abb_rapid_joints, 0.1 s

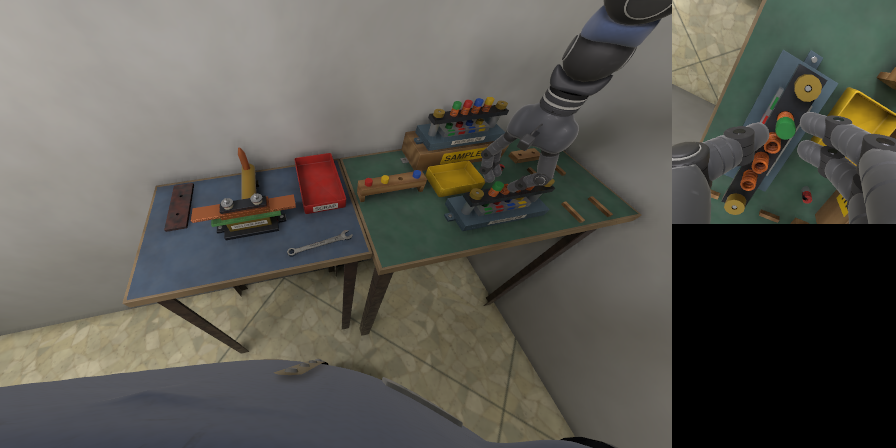R joints 130 43 -125 122 -70 18 110, 659 -250 139, 4 -1 -100, 59 81 2, 29, tips 0 -26 177, 15 25 178, -15 25 179. Torso joints 548. Base. Camera 127 14 555, 57 16 -80, 27 -96 -1
MoveAbsJ [130.1,42.8,-125.0,121.8,-70.0,18.3,109.8], vmax, fine, tool0;
g_MoveTo 28.8;
Set_thumb [0.0,-26.4,176.9];
Set_index [15.2,24.8,178.0];
Set_middle [-15.2,25.0,178.7];
Set_torso [548.4];
Set_base [0.0,0.0,0.0];

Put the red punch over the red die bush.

MoveAbsJ [129.7,39.4,-123.2,121.5,-69.7,20.0,112.5], vmax, fine, tool0;
g_MoveTo 29.2;
Set_thumb [0.0,-26.5,176.8];
Set_index [15.2,25.3,178.0];
Set_middle [-15.2,26.0,178.6];
